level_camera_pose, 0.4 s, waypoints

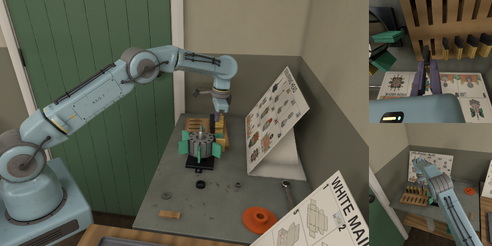R 119 490 962, -10 99 0, -5 -1 100, 9. Camera 606, -1 47 88, 100 1 0
R530622490490599500495499600009

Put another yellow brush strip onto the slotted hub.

R522609474492599493440500580000
